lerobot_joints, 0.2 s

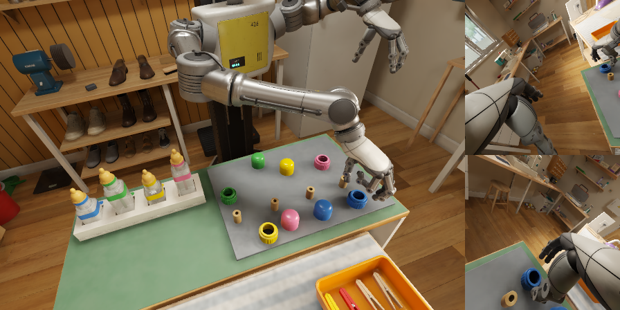R joints 87 32 -81 61 -107 52 -142, 783 -8 917, 0 0 -100, 96 27 0, 60, tips 12 13 134, 26 89 135, 7 89 135, -11 43 72. L joints 80 78 -57 143 72 -98 98, 531 243 1096, 0 0 -100, -96 -29 0, 104, tips 9 10 133, 25 -112 135, 7 -113 135, -11 -113 131. Torso joints 665. Base. Camera 1024 -445 1413, -70 26 -66, 42 90 -9
{"right_j1.pos": 87.2, "right_j2.pos": 32.5, "right_j3.pos": -80.9, "right_j4.pos": 61.1, "right_j5.pos": -106.6, "right_j6.pos": 52.4, "right_j7.pos": -141.8, "right_grip.pos": 58, "right_thumb_x.pos": 12.4, "right_thumb_y.pos": 12.7, "right_thumb_z.pos": 134.0, "right_index_x.pos": 25.8, "right_index_y.pos": 89.1, "right_index_z.pos": 135.0, "right_middle_x.pos": 6.8, "right_middle_y.pos": 89.2, "right_middle_z.pos": 135.3, "right_ring_x.pos": -11.1, "right_ring_y.pos": 43.2, "right_ring_z.pos": 71.5, "left_j1.pos": 79.6, "left_j2.pos": 77.5, "left_j3.pos": -56.5, "left_j4.pos": 143.4, "left_j5.pos": 71.7, "left_j6.pos": -98.0, "left_j7.pos": 98.3, "left_grip.pos": 100, "left_thumb_x.pos": 8.8, "left_thumb_y.pos": 9.9, "left_thumb_z.pos": 133.1, "left_index_x.pos": 24.9, "left_index_y.pos": -112.5, "left_index_z.pos": 134.8, "left_middle_x.pos": 6.5, "left_middle_y.pos": -112.6, "left_middle_z.pos": 135.3, "left_ring_x.pos": -11.4, "left_ring_y.pos": -113.3, "left_ring_z.pos": 131.3, "t1.pos": 665.4, "forward.pos": 0.0, "left.pos": 0.0, "turn_left.pos": 0.0}

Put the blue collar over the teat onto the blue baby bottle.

{"right_j1.pos": 87.2, "right_j2.pos": 32.8, "right_j3.pos": -81.0, "right_j4.pos": 61.4, "right_j5.pos": -106.7, "right_j6.pos": 52.3, "right_j7.pos": -141.7, "right_grip.pos": 58, "right_thumb_x.pos": 12.8, "right_thumb_y.pos": 12.4, "right_thumb_z.pos": 134.1, "right_index_x.pos": 25.8, "right_index_y.pos": 89.3, "right_index_z.pos": 135.0, "right_middle_x.pos": 6.8, "right_middle_y.pos": 89.3, "right_middle_z.pos": 135.3, "right_ring_x.pos": -11.2, "right_ring_y.pos": 43.0, "right_ring_z.pos": 70.7, "left_j1.pos": 79.6, "left_j2.pos": 77.5, "left_j3.pos": -56.5, "left_j4.pos": 143.4, "left_j5.pos": 71.7, "left_j6.pos": -98.0, "left_j7.pos": 98.3, "left_grip.pos": 100, "left_thumb_x.pos": 8.8, "left_thumb_y.pos": 9.9, "left_thumb_z.pos": 133.1, "left_index_x.pos": 24.9, "left_index_y.pos": -112.5, "left_index_z.pos": 134.8, "left_middle_x.pos": 6.5, "left_middle_y.pos": -112.5, "left_middle_z.pos": 135.3, "left_ring_x.pos": -11.4, "left_ring_y.pos": -113.3, "left_ring_z.pos": 131.3, "t1.pos": 665.4, "forward.pos": 0.0, "left.pos": 0.1, "turn_left.pos": 0.0}
